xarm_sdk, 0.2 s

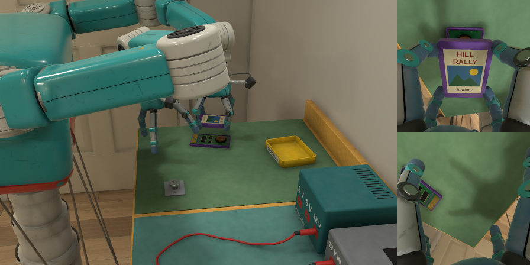R 348 -90 886, 27 0 -96, -83 51 -23, 120, tips 0 -67 126, 87 0 116, 0 67 124, -87 0 116. L 476 -32 869, -1 0 -100, 41 -91 -1, 80, tips 0 48 123, 43 0 123, 0 -45 123, -46 0 123. Base. Camera 224 -931 1329, 20 86 -47, 97 -23 -1
right.set_servo_cartesian([347.9, -90.2, 886.1, -166.7, 7.9, -119.9])
right.set_gripper_position(809)
right.move_thumb(0.0, -66.8, 125.7)
right.move_index(86.8, 0.0, 115.9)
right.move_middle(0.0, 66.6, 124.3)
right.move_ring(-86.8, 0.0, 115.9)
left.set_servo_cartesian([475.8, -31.6, 869.3, -179.5, 0.4, 24.0])
left.set_gripper_position(538)
left.move_thumb(0.0, 48.3, 123.0)
left.move_index(43.2, 0.0, 122.8)
left.move_middle(0.0, -44.8, 122.9)
left.move_ring(-46.4, 0.0, 122.9)
base.move(0.0, 0.0, 0.0)

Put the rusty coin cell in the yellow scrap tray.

right.set_servo_cartesian([347.8, -90.2, 886.1, -166.7, 7.9, -119.9])
right.set_gripper_position(850)
right.move_thumb(0.0, -72.4, 123.2)
right.move_index(95.5, 0.0, 109.0)
right.move_middle(0.0, 72.8, 122.8)
right.move_ring(-95.6, 0.0, 109.0)
left.set_gripper_position(437)
left.move_thumb(0.0, 21.3, 117.5)
left.move_index(3.2, -1.0, 107.8)
left.move_middle(-3.0, -3.8, 107.9)
left.move_ring(-4.4, -1.0, 108.9)
base.move(-0.1, 0.0, 0.0)
